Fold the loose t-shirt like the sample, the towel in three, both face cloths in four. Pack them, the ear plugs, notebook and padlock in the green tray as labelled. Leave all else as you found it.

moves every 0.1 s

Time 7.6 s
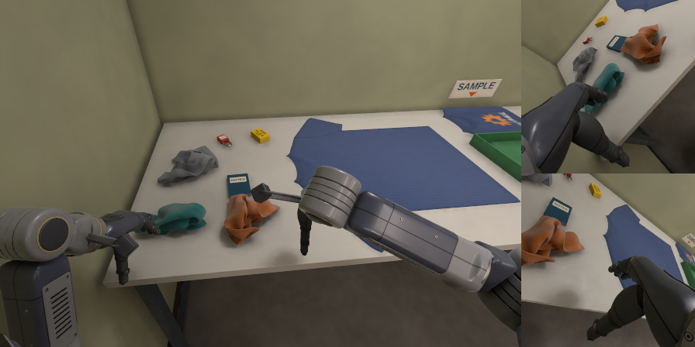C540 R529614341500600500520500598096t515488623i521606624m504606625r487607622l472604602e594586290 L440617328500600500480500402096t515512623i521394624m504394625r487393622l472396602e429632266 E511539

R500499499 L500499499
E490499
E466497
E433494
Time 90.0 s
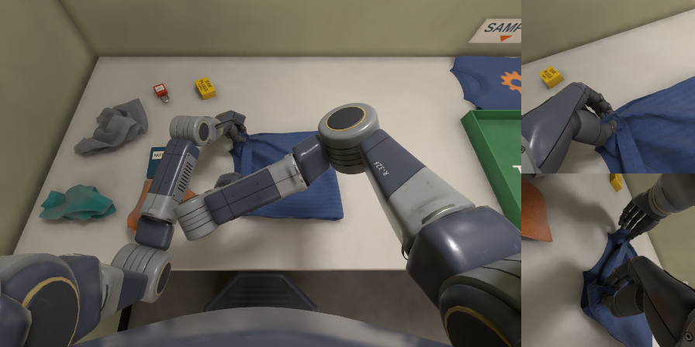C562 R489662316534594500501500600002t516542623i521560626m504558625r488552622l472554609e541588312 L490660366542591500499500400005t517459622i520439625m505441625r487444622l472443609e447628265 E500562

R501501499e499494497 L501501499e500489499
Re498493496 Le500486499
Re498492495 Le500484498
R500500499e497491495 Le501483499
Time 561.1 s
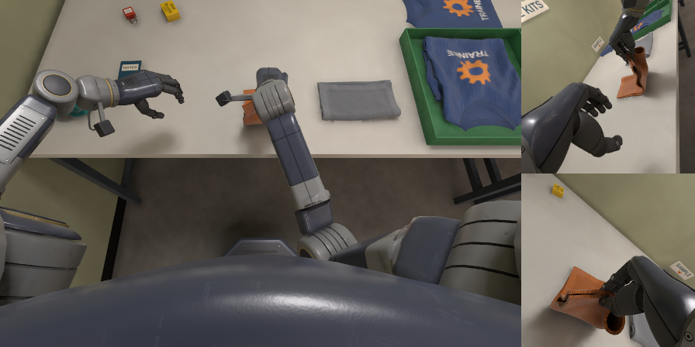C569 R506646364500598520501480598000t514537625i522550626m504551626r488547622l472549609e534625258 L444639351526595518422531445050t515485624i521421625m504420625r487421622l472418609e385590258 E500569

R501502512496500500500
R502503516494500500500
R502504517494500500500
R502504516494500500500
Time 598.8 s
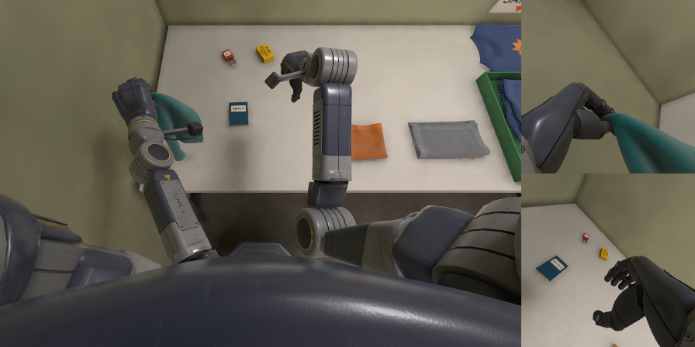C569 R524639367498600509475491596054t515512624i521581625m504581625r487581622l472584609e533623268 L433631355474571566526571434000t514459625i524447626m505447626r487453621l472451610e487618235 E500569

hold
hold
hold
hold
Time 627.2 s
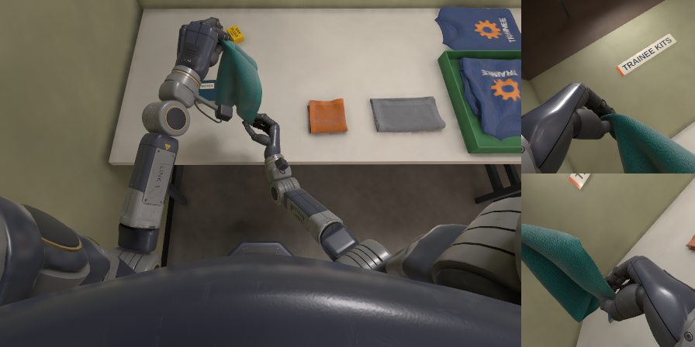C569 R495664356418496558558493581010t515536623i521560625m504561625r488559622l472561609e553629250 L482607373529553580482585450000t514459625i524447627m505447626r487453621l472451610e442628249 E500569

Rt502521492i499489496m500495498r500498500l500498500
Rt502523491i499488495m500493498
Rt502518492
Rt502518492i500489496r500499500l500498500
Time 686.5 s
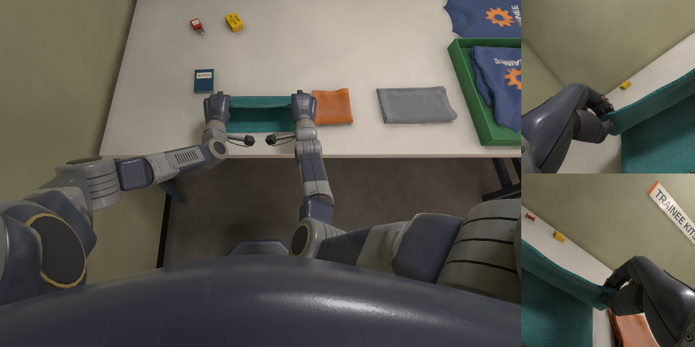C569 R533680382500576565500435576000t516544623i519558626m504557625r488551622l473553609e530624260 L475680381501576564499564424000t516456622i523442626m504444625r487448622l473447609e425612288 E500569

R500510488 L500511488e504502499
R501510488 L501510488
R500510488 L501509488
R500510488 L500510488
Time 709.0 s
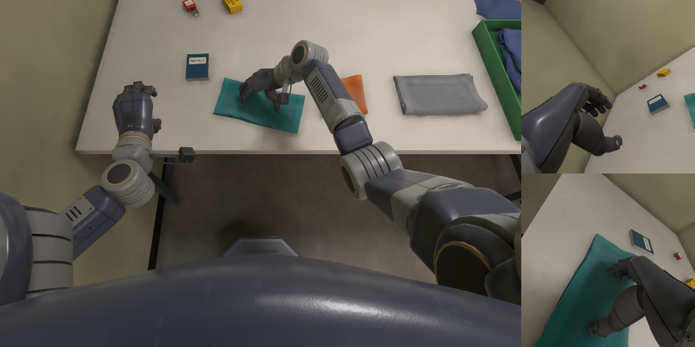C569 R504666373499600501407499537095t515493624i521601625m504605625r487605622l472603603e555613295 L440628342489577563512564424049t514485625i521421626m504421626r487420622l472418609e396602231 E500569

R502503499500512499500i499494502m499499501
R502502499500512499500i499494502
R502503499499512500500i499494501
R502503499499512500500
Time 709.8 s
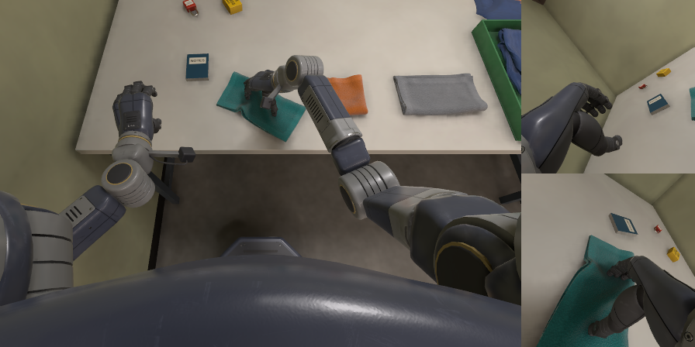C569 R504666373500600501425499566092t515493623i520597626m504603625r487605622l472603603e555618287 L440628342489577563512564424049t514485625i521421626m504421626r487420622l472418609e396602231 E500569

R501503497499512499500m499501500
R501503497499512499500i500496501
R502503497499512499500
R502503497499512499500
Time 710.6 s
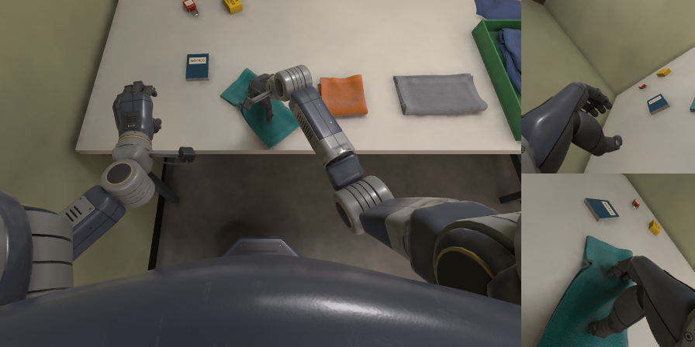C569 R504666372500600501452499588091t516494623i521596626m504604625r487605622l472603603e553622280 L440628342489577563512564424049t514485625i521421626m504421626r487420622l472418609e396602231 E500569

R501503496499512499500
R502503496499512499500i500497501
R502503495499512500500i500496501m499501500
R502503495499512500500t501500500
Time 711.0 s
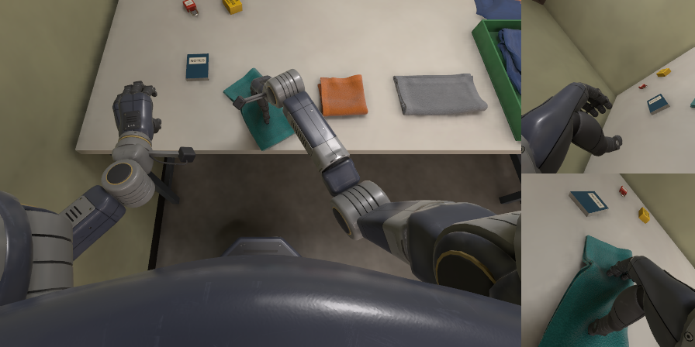C569 R504666371500600501468499595092t515494624i521596627m504605625r487605622l472603603e552623278 L440628342489577563512564424049t514485625i521421626m504421626r487420622l472418609e396602231 E500569

R502504495499512500500i499496501
R501504495499512499500i499496501
R501504494499512499500
R502504494499512500500
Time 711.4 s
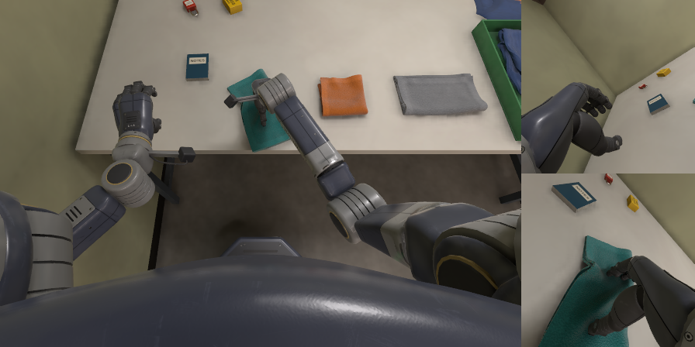C569 R504666369500600501485499599092t515494624i521596627m504605625r487605622l472603603e550623277 L440628342489577563512564424049t514485625i521421626m504421626r487420622l472418609e396602231 E500569

R502504493499512500500i500497500
R502504493499512500500
R502504492499512500500i500498500
R501503492499510499500m500499500
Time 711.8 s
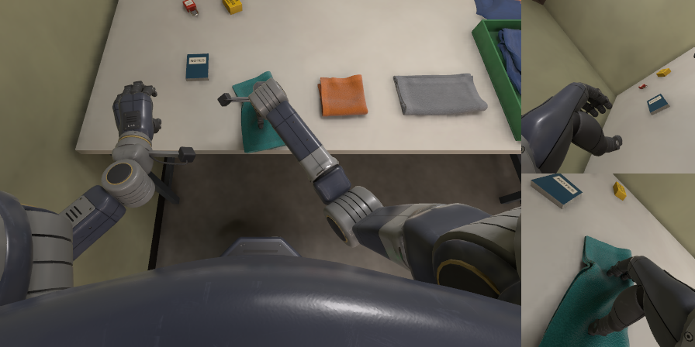C569 R504666367500600502502498600092t515494624i521596626m504605625r487605622l472603603e549623275 L440628342489577563512564424049t514485625i521421626m504421626r487420622l472418609e396602231 E500569

R501503491499507499500
R501504490499505500500i500497501
R502504489
R502503489
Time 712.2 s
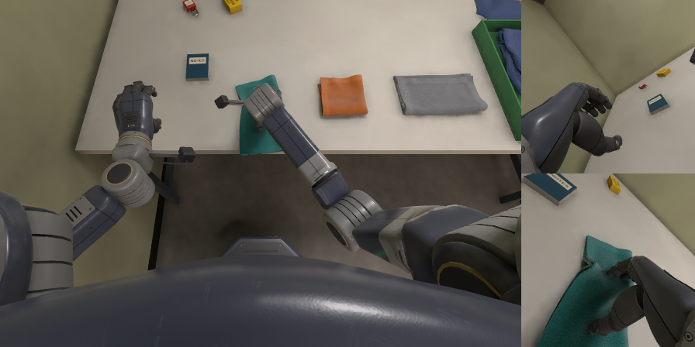C569 R504666364500600502507498600092t516494624i521596627m504605625r487605622l472603603e549624273 L440628342489577563512564424049t514485625i521421626m504421626r487420622l472418609e396602231 E500569

R502503490498501500500
R501504493
R501504495
hold
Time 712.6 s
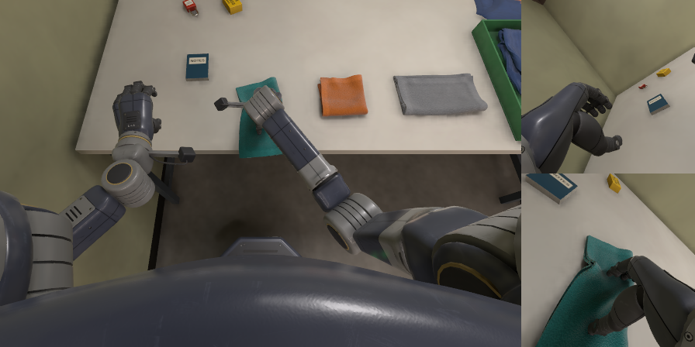C569 R504666362500600501508499600092t516494624i521596627m504605625r487605622l472603603e549625272 L440628342489577563512564424049t514485625i521421626m504421626r487420622l472418609e396602231 E500569

Rt500500499i500498500
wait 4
Ri500497501m501498501
Ri500496501
hold
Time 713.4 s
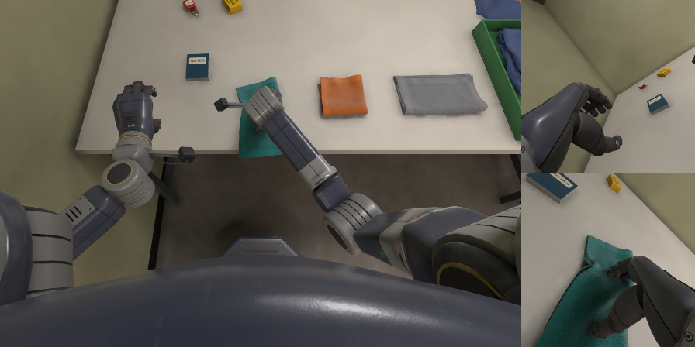C569 R504666362500600501508499600092t516494623i521596627m504605626r487605622l472603603e549625272 L440628342489577563512564424049t514485625i521421626m504421626r487420622l472418609e396602231 E500569

hold
R501503498499500500500m500498500
R501502498501500500500
R500501497503499500500
R499500497505498500500
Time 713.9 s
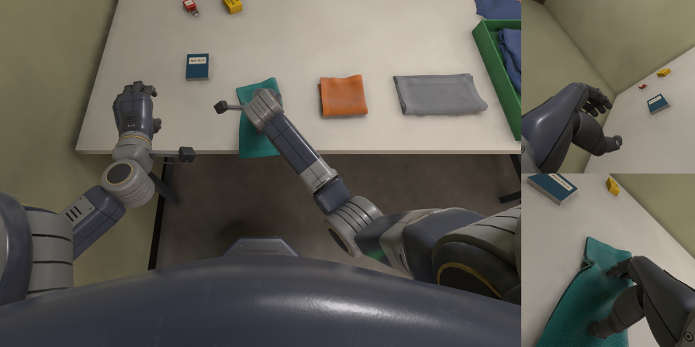C569 R504666362500600505507495600090t516494623i521594627m504603625r487605622l472603603e549625271 L440628342489577563512564424049t514485625i521421626m504421626r487420622l472418609e396602231 E500569

R499499497507497500500
R499499497508497500500i500499500m500501500
R500500497509497500500i500507499
R501502497508497500500i500510498
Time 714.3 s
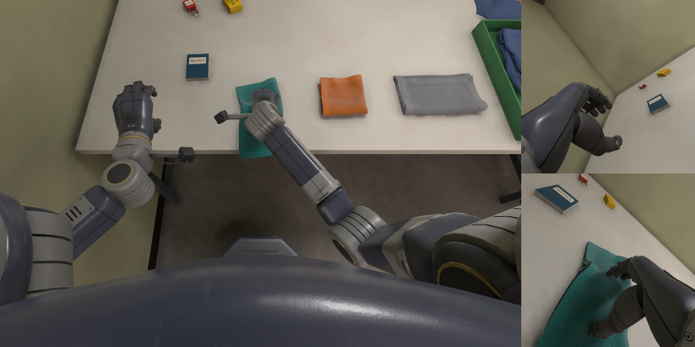C569 R503665362500599516502484599092t515494623i521598627m504604626r487605622l472603603e551627266 L440628342489577564512564424049t514485625i521421626m504421626r487420622l472418609e396602231 E500569

R502503497506497500500i500509498m500501500
R503504496504497500500
R504504495503497499500
R505504494502497499500
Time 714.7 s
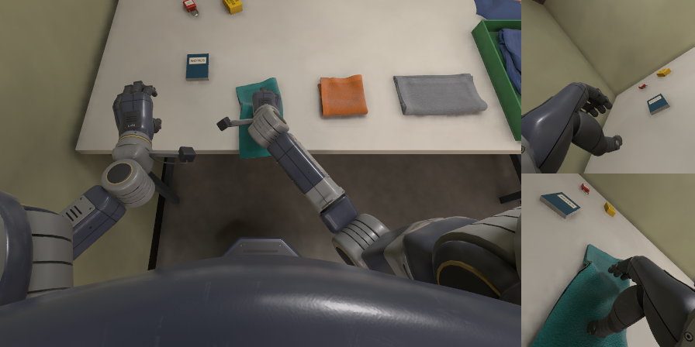C569 R503664361500598521498479598094t518496623i521604625m504604626r487605622l472603603e553627262 L440628342490577563512564424049t514485625i521421626m504421626r487420622l472418609e396603231 E500569

R506504494502496500500t498499500
R507504493502496500500t497498500
R508504492502497500500
R507505493502498500500t496497500
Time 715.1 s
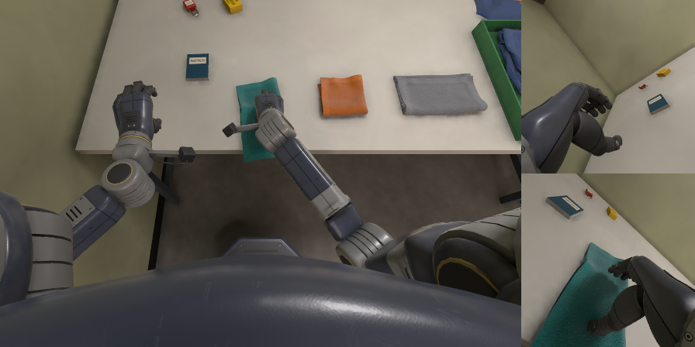C569 R505664358498597523493477597092t518497624i521604625m504604626r487605622l472603603e554628258 L440628342490577563512564424049t514485625i521421626m504421626r487420622l472418609e396603231 E500569

R505505495501498500500
Rt495497499
R504505498
R504505498501500499500
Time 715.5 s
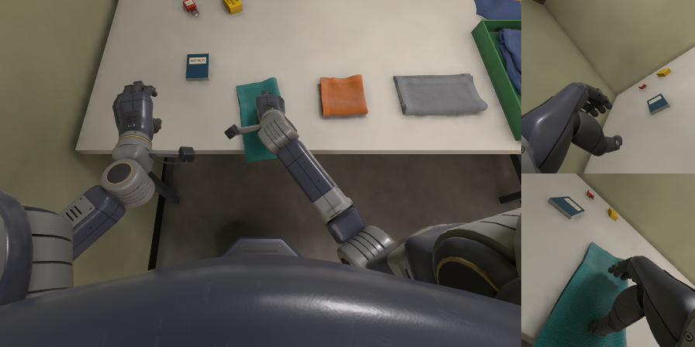C569 R505664358497597522491477597093t517497624i521604625m504604626r487605622l472603603e555628257 L440628342489577563512564424049t514485625i521421626m504421626r487420622l472418609e396603231 E500569

hold
Rt496498500
hold
Rt496498499
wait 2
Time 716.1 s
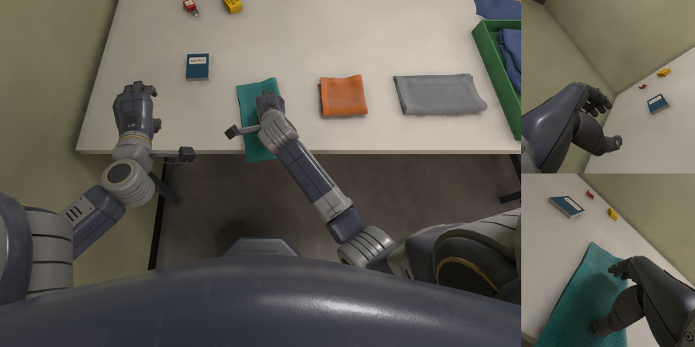C569 R506664358498597523491477597093t515496623i521604625m504604626r487605622l472603603e555628257 L440628342490577563512564424049t514485625i521421626m504421626r487420622l472418609e396603231 E500569

hold
Rt497498500
hold
R501499499500500500500t497502502i500498501m500497500r500497500l500498501
R503497497502500500500t497501501
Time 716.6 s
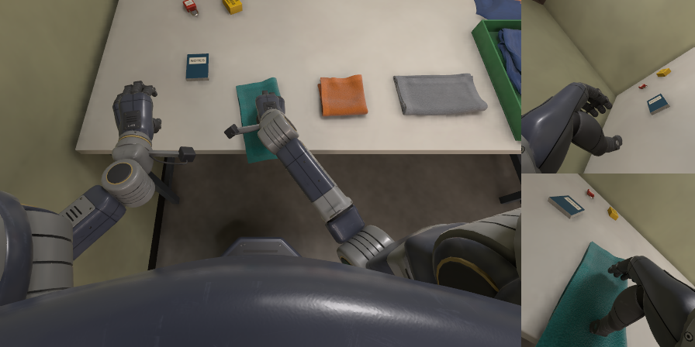C569 R505663357498597522491478597091t514497624i521603625m504603626r487603622l472602603e555628257 L440628342489577563512564424049t514485625i521421626m504421626r487420622l472418609e396603231 E500569

R505495495505499500500t499503502i500498501l500499500
R506490490506498501500t501500500i500496500m500496500r500496500l500499501
R506486487508498501500t502501499i500497500m500496500r500496500l500497502
R506486485510499501500t501499499i500500499m500496500r500496500l501495503
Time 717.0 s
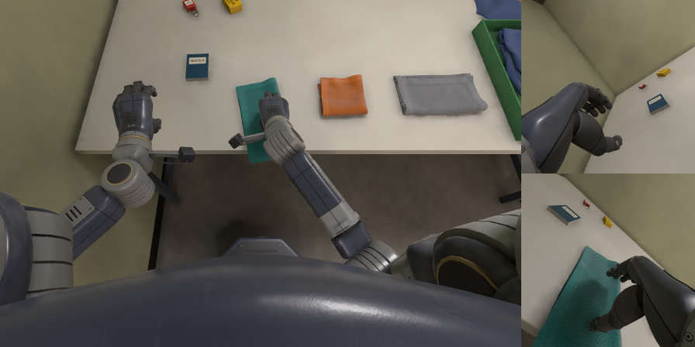C569 R508659353497595532489468594083t515499625i520595627m504598625r487599622l472600605e557629249 L440628342489577563512564424049t514485625i521421626m504421626r487420622l472418609e396602231 E500569

R504489483512499501500t501501499i501500498m500495500r500496500l501493503
R503491481513499502500t500502500i501497498m500495500r500496500l500496502
R504492479513499502500i500503499m500499500l500499500
R504494479513499502500t500513501i500501501m500496500r500496500l500499501
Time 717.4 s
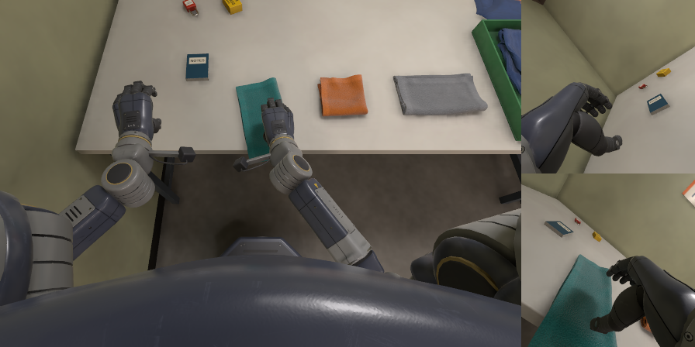C569 R509654346494587550489450586080t515501625i521597626m504594625r487595622l472594607e560628235 L440628342489577563512564424049t514485625i521421626m504421626r487420622l472418609e396602231 E500569

R503495478513499502500t500504500i500497500m500495500r500496500l500496502
R503497477512500502500t500502500i500491499r500496500l500497501
R503499478512500502500t500499499m500496500r500496500l500497501
R504503476512499501500t500504500i500504500m500498500
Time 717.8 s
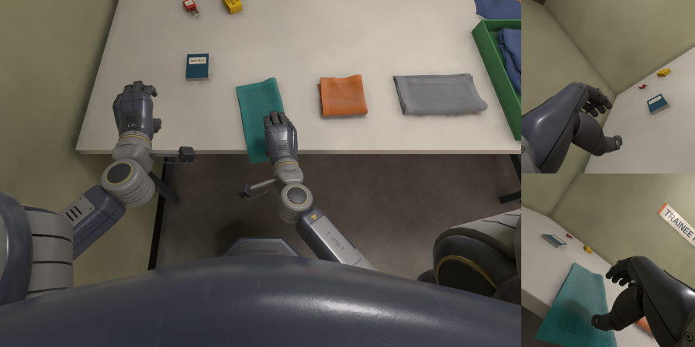C569 R510653337492576565490435575068t515506625i521589625m504588625r487589622l473588609e563624222 L440628342489577563512564424049t514485625i521421626m504421626r487420622l472418609e396603231 E500569

R504507474512499501500t501514499i500500501m500495499r500497500l500501500
R505510474513500502500t500501500i500498500m500499500
R504511475513500502500t500505500i500491500m500498500l500501500
R503513480513500502500t500493500i500497499m500501500
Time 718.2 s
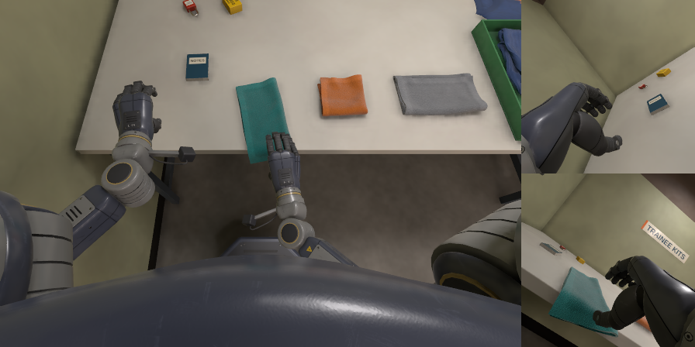C569 R511657326490562578491422562058t515513625i521586626m504586625r488587622l473589609e572621218 L440628342489577563512564424049t514485625i521421626m504421626r487420622l472418609e396603231 E500569

R502516487512500502500t500495500
R501520494508500502500
R500523498505500501500
R501523499503500501500l499501499
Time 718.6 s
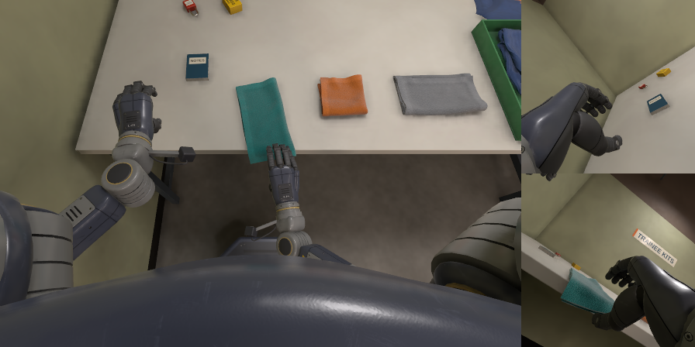C569 R512666324488552584492415552064t515507625i521587625m504586625r488587622l473588609e573623224 L440628342489577563512564424049t514485625i521421626m504421626r487420622l472418609e396603231 E500569

R501521501502500501500
R499515508501500500500l499502499
R498508515l499504499
R498503517
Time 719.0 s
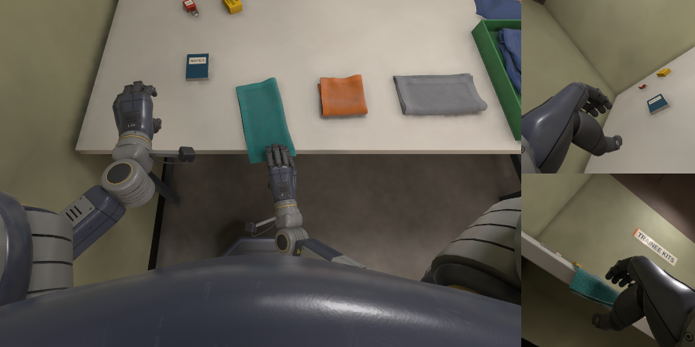C569 R511672328488551585493414550064t515507625i521587625m504586625r488587622l472588610e569625230 L440628342489577563512564424049t514485625i521421626m504421626r487420622l472418609e396603231 E500569

R498501515
R499500509l500501500
Rl500499500
Rl501499500
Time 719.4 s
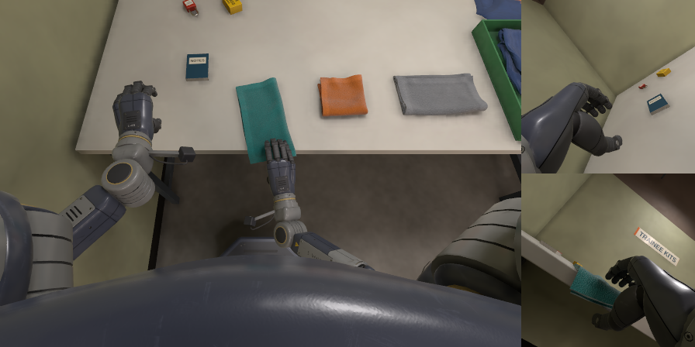C569 R511672332488551585493414551064t515507625i521587625m504586625r488587622l472589609e567626232 L440628342489577563512564424049t514485625i521421626m504421626r487420622l472418609e396603231 E500569

hold
hold
R501500502
R502499504
R502498507500499500500
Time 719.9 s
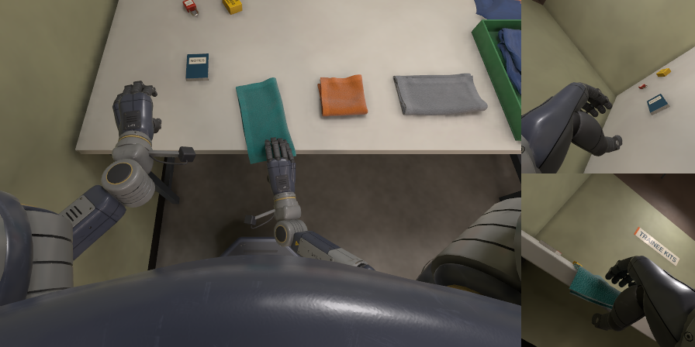C569 R511672333488551585492414551064t515507625i521587625m504586625r488587622l473589609e567626232 L440628342489577563512564424049t514485625i521421626m504421626r487420622l472418609e396603231 E500569

R502498508500498500500i500499500r500499500l500499500
R502497506500498501500
R502496503500498501500t500502500i500498500m500498500r500498500l500498500
R501494500t500505500i500497500
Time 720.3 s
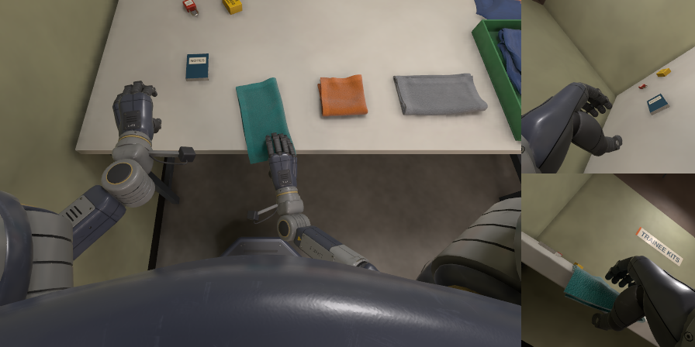C569 R511671336485551584492414551064t515508625i521586625m504586625r488586622l473588609e567626232 L440628342489577563512564424049t514485625i521421626m504421626r487420622l472418609e396603231 E500569

R500493499t500501500m500498500r500498500l500498500
R501491499t500504500i500497500r500494500l500494500
R501490499t500510499i500494500m500496500r500493500
R501490499t500502500i500499500m500499500r500496500l500497500
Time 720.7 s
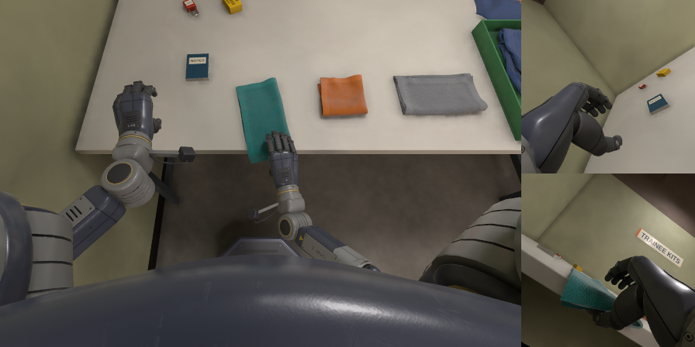C569 R511667336485552584491414551054t515513624i521581625m504584625r488580622l473582609e568626231 L440628342489577563512564424049t514485625i521421626m504421626r487420622l472418609e396603231 E500569

R501491498t500509499i500494500m500496500r500496500l500496500
R501491497t500498500i500500501r500501500l500501500
R501491497t500501500i500498500r500499500l499500500
R501492496t500498500m500497500l500501500
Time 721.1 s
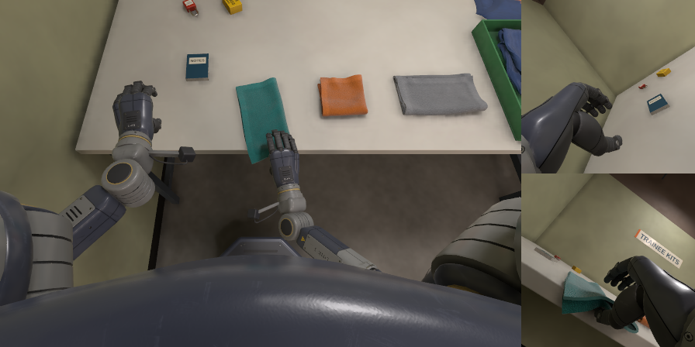C569 R511663335485552584492414551048t515516624i521579626m504580625r488579622l473581609e569625229 L440628342489577563512564424049t514485625i521421626m504421626r487420622l472418609e396603231 E500569

R501493495t500501500i500498499r500498500l500498500
R501494496t500504500i500497500m499500500r500495500l500495500
R501496496t500501500i500499500m500498500r500499500l500499500e499498494
R501498497t500504500i500498500r500496500l500496500
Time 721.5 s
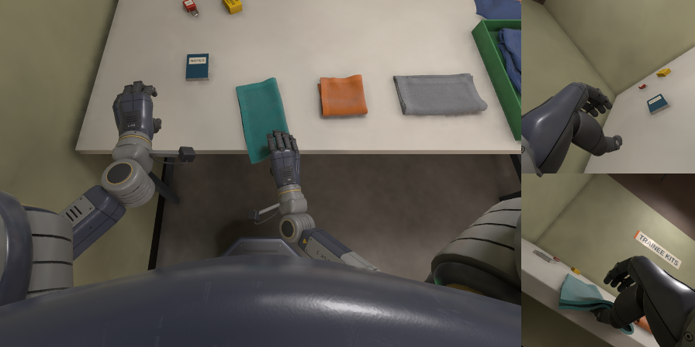C569 R512661333485551584492414551044t515519624i521576625m504578625r488575622l472577609e570624226 L440628342489577563512564424049t514485625i521421626m504421626r487420622l472418609e396603231 E500569

Rt500499500i500501500m500498500r500502500l500502500
hold
Ri500501500
hold
hold
